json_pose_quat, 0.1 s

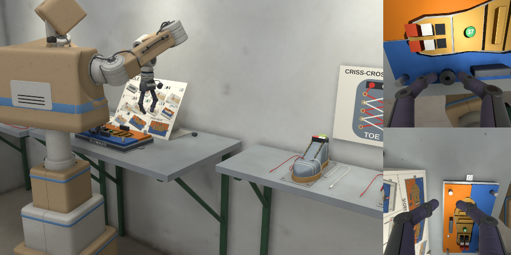R 349 -240 162, 0 0 -100, -96 28 0, 30, tips 0 -23 146, 0 24 146. L 265 12 60, 0 0 -100, -32 -95 0, 35, tips 0 26 146, 0 -25 147. Base. Camera -1235 -1091 593, 89 36 -28, 37 -93 0
{"right": {"position": [0.349, -0.240, 0.162], "rotation": [0.000, -0.598, 0.802, 0.001], "gripper": 0.030, "thumb": [0.000, -0.023, 0.146], "index": [0.000, 0.024, 0.146]}, "left": {"position": [0.265, 0.012, 0.060], "rotation": [0.002, -0.987, 0.160, -0.001], "gripper": 0.035, "thumb": [0.000, 0.026, 0.146], "index": [0.000, -0.025, 0.147]}, "base": [0.000, 0.000, 0.000]}

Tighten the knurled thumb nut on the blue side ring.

{"right": {"index": [0.000, 0.023, 0.147]}, "left": {"rotation": [0.001, -0.987, 0.163, -0.002], "gripper": 0.029, "thumb": [0.000, 0.021, 0.146], "index": [0.000, -0.020, 0.147]}}
